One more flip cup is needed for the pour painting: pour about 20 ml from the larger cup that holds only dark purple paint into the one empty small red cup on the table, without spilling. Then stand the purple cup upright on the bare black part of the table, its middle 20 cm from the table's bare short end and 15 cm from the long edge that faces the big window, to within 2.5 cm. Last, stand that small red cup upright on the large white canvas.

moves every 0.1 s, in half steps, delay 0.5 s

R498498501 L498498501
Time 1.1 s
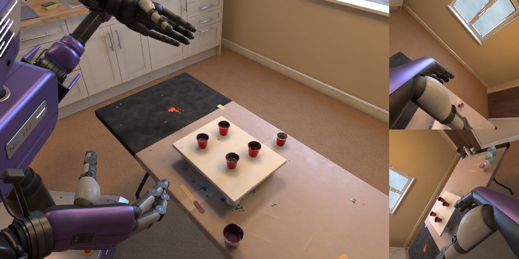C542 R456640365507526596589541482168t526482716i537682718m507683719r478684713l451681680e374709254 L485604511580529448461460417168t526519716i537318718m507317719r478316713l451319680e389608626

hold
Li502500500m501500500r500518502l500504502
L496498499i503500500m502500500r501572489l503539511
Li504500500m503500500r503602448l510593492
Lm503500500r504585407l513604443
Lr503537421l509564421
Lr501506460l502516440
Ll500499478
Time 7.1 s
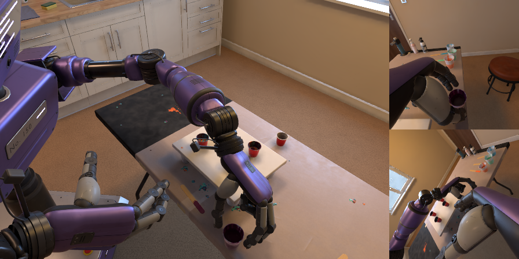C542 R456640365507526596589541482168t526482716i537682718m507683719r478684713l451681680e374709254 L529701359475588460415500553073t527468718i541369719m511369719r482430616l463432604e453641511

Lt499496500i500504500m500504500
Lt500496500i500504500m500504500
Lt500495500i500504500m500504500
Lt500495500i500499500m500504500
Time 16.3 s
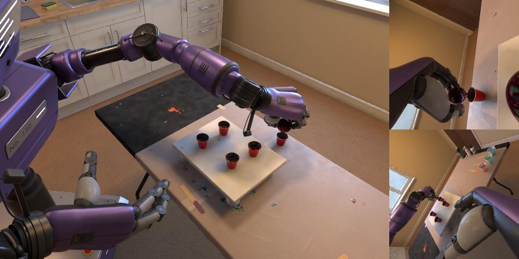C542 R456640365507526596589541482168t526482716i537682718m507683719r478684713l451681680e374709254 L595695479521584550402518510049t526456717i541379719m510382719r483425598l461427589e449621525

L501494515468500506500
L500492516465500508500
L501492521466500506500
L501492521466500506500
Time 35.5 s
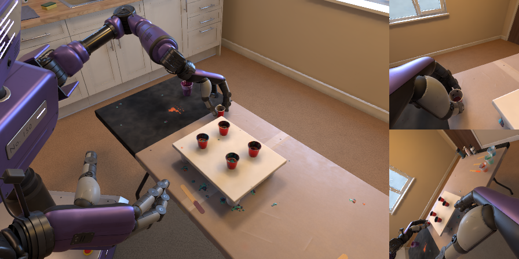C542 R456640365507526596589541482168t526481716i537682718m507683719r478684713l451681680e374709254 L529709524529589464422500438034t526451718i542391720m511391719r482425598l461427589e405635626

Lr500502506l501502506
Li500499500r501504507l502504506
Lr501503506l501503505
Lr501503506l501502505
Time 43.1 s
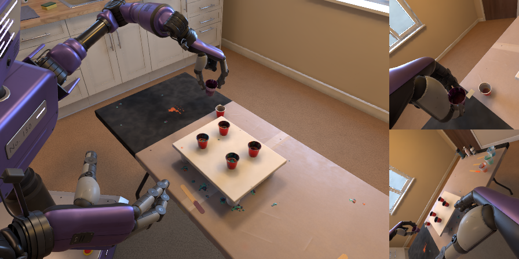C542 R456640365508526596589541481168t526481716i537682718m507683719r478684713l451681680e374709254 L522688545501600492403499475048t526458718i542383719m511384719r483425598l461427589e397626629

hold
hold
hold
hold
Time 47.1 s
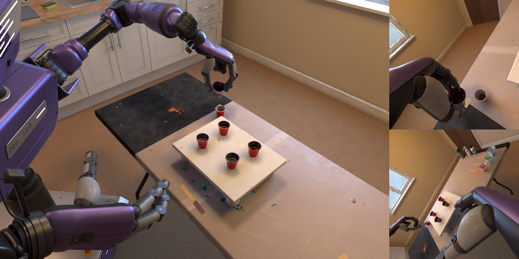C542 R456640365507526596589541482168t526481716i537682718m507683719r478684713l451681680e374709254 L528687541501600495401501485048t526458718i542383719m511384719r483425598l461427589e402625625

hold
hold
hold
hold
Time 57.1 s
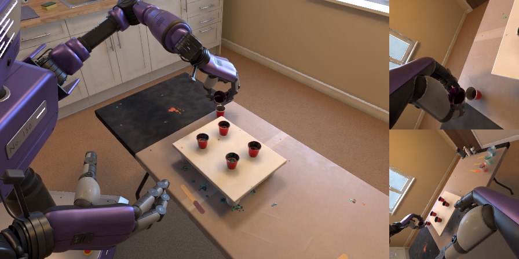C542 R456640365507526596589541482168t526481716i537682718m507683719r478684713l451681680e374709254 L529695532498598521401501486048t526457718i542382720m511384719r482425598l461427589e416616608

hold
hold
hold
hold
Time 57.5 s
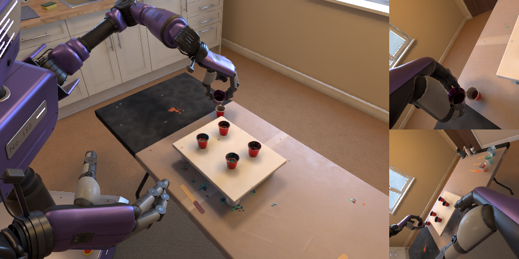C542 R456640365507526596589541482168t526481716i537682718m507683719r478684713l451681680e374709254 L529695533499599511401500486048t526457718i542382720m511384719r482425598l461427589e412619614

hold
hold
hold
hold
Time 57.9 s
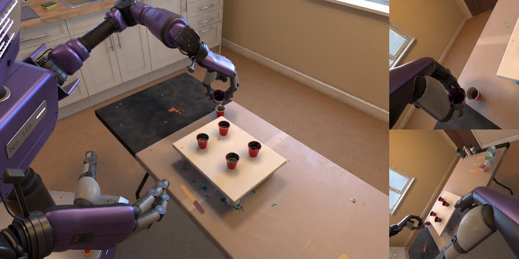C542 R456640365507526596589541482168t526481716i537682718m507683719r478684713l451681680e374709254 L528695534499599512401500486048t526457718i542382720m511384719r482425598l461427589e412619614

hold
hold
hold
hold
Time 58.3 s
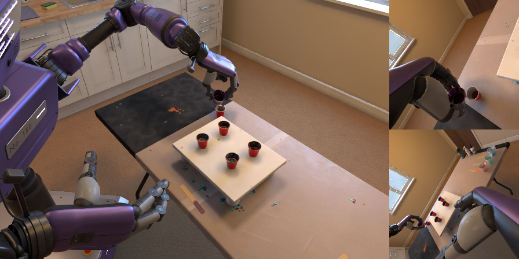C542 R456640365507526596589541482168t526481716i537682718m507683719r478684713l451681680e374709254 L528695534499599512401500486048t526457718i542382720m511384719r482425598l461427589e412619614

L499498496506500500500
L500498490512500501500
L500498482520500503500
L501498478528500505500
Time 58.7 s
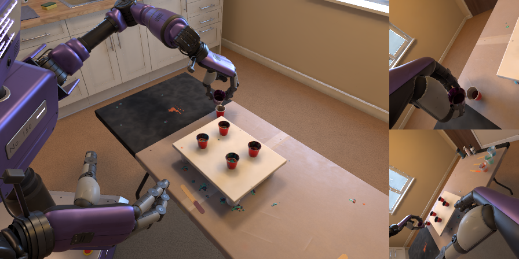C542 R456640365507526596589541482168t526481716i537682718m507683719r478684713l451681680e374709254 L528695534499599512401500486048t526457718i542382720m511384719r482425598l461427589e412619614

L501500478534500504500e562468408
L501502480536502505500e561470404
L500502482536502505500
L500502484536502505500
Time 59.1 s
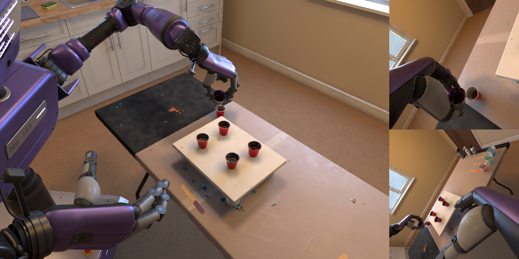C542 R456640365507526596589541482168t526481716i537682718m507683719r478684713l451681680e374709254 L529695532498598519401500486048t526457718i542382720m511384719r482425598l461427589e416617609

L500504484534500504500
L499502485532500504500
L499500487528502503500
L499498489524502502500
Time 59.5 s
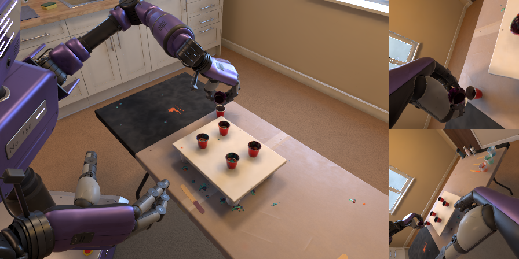C542 R456640365507526596589541482168t526481716i537682718m507683719r478684713l451681680e374709254 L529696530494590542401500486048t526457718i542382720m511384719r482425598l461427589e425609593

L498498491518502500500
L499500496512502501500
L498498500506502501500
L498498500
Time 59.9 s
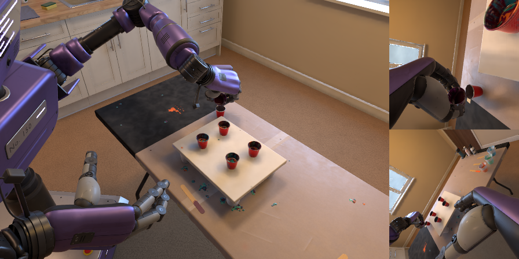C542 R456640365507526596589541482168t526481716i537682718m507683719r478684713l451681680e374709254 L529696528491578562401500486048t526457718i542382720m511384719r482425598l461427589e433606577

hold
hold
hold
L498498501
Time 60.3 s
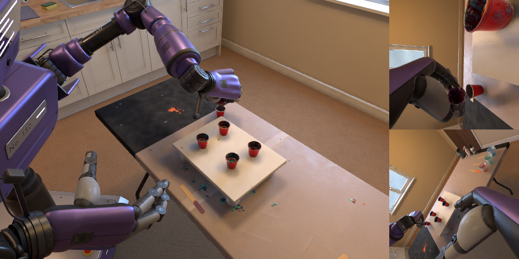C542 R456640365507526596589541482168t526481716i537682718m507683719r478684713l451681680e374709254 L530696528491571570401500486048t526457718i542382720m511384719r482425598l461427589e435605570

L497496505492500498500
L496494507482500498500
L497492514472498495500
L496494516466498496500
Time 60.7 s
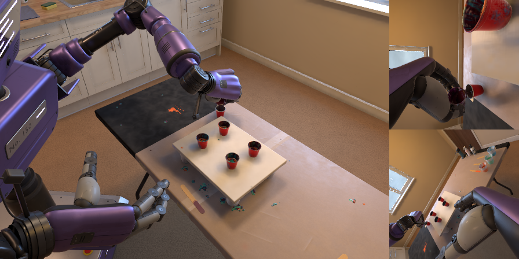C542 R456640365507526596589541482168t526481716i537682718m507683719r478684713l451681680e374709254 L530696528491571570401500487048t526457718i542382720m511384719r482425598l461427589e435605570

L496494517464500495500
L496494517464500495500
L494492517464500495500
L495492519464498495500
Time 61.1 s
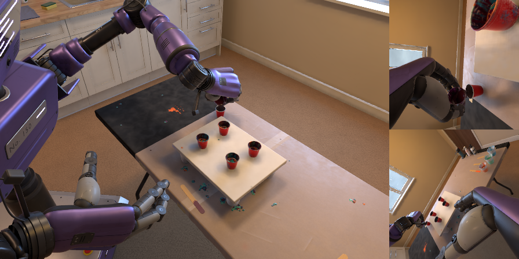C542 R456640365507526596589541482168t526481716i537682718m507683719r478684713l451681680e374709254 L529695528492579561401501487048t526457718i542382720m511384719r482425598l461427589e432606578

L495492521464498495500e468534562
L495494521466498496500
L495494521472498495500
L496496517480500497500
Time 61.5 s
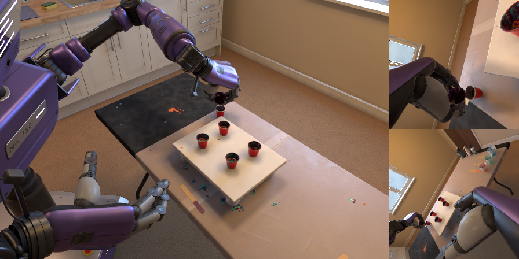C542 R456640365507526596589541482168t526481716i537682718m507683719r478684713l451681680e374709254 L529696530496592539401501487048t526457718i542382720m511384719r482425598l461427589e424611596

L498496510490500500500
hold
L498498500500498500500
hold
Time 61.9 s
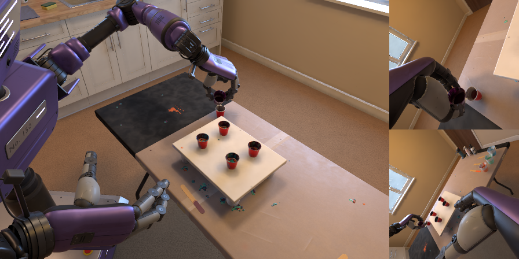C542 R456640365507526596589541482168t526481716i537682718m507683719r478684713l451681680e374709254 L529695533499599517401501486048t526457718i542382720m511384719r482425598l461427589e414617611

L498498501
hold
hold
hold
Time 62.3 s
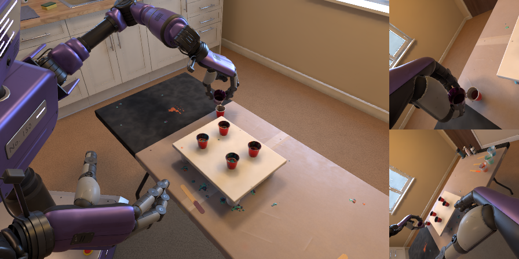C542 R456640365507526596589541482168t526481716i537682718m507683719r478684713l451681680e374709254 L529695533499599512401501486048t526457718i542382720m511384719r482425598l461427589e412619614

hold
L497492505494500499500
L495484513486500499500
L492476523478500497500
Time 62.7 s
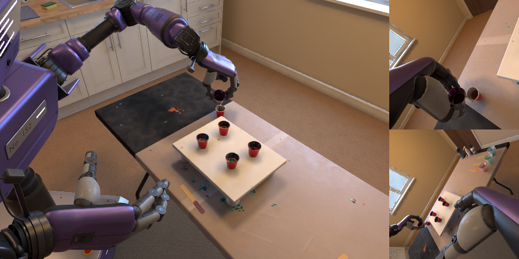C542 R456640365507526596589541482168t526481716i537682718m507683719r478684713l451681680e374709254 L529695534499599512401501486048t526457718i542382720m511384719r482425598l461427589e412619614

L491470529470500495500
L485470535467496494500
L475474543467490494500
L457486549473482493500
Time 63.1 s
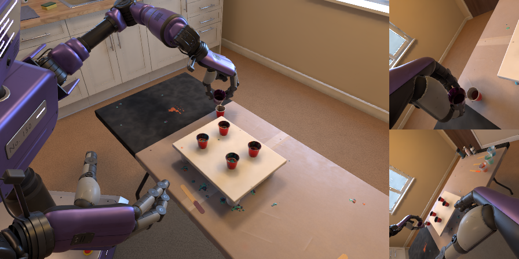C542 R456640365507526596589541482168t526481716i537682718m507683719r478684713l451681680e374709254 L528694534500600508401501486048t526457718i542382720m511384719r482425598l461427589e410620617

L439496555481472493500
L429504554487468495500e446528536
L427508552490466498500
L427512552492468500500
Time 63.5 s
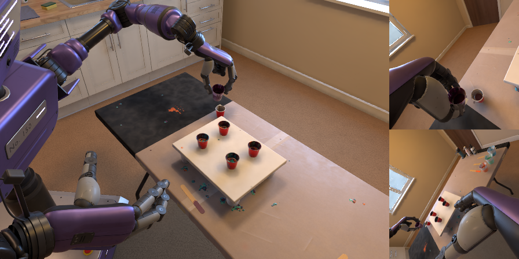C542 R456640365507526596589541482168t526481716i537682718m507683719r478684713l451681680e374709254 L526688540504599486402502483048t526457718i542382720m511384719r482425598l461427589e397628630

L427512552493468502500
L427512554493468504500
L427510552493468504500
L428512550495468505500
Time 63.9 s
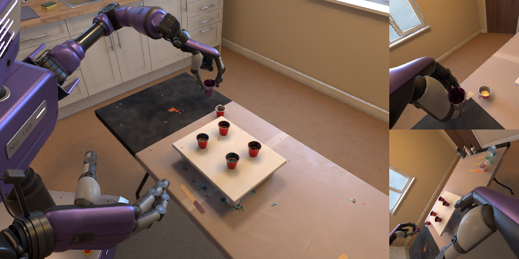C542 R456640365507526596589541482168t526481716i537682718m507683719r478684713l451681680e374709254 L513688551516596476409505460048t526457718i542382720m511384719r482425598l461427589e380637641

L430516549495470505500
R498498500 L445532538497478505500
L465548526499486506500
L484548515500492506500
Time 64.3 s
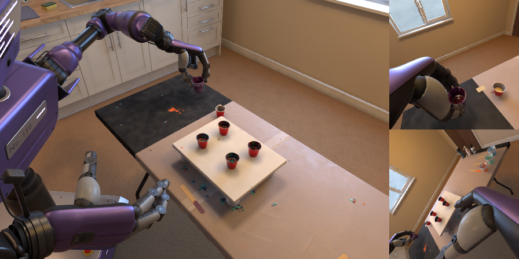C542 R456640365507526596589541482168t526481716i537682718m507683719r478684713l451681680e374709254 L498691562527593474422504437048t526457718i542382720m511384719r482425598l461427589e366647648

L495538503
L498524500
L496516501
L496506501
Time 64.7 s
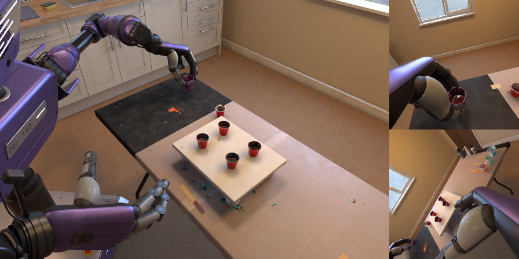C542 R456640365507526596589541482168t526481716i537682718m507683719r478684713l451681680e374709254 L487697571533591475435502424048t526457718i542382720m511384719r482425598l461427589e356654651

L498500500
hold
hold
Lt500494499i499505499
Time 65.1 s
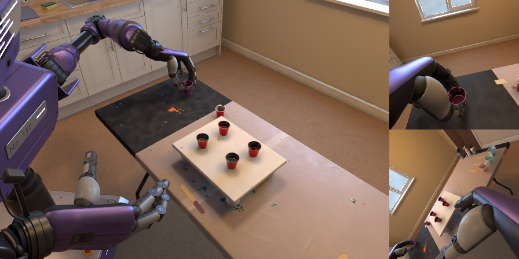C542 R456640365507526596589541482168t526481716i537682718m507683719r478684713l451681680e374709254 L487704571531592475436501423048t526457718i542382720m511384719r482425598l461427589e356655651

Lt500498500i500502500m500501500
Lt500501500i500499500m500499500l500500501
Lt500502500i500498500m500498500l500500501
Lt500503500i500497500m500496500l501500500
